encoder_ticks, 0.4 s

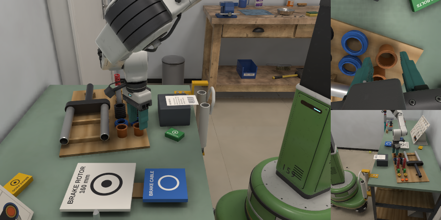R joints -21 74 127 108 -60 -62 65, 588 -176 58, 0 0 -100, -27 96 0, 49. Torso joints 596. Base. Camera 840 590 558, -36 -79 -49, -91 42 0
1806,2886,3492,3273,1364,1340,2784,49,596,0,0,2048

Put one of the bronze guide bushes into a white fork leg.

1808,2876,3498,3261,1370,1346,2787,28,596,0,0,2048
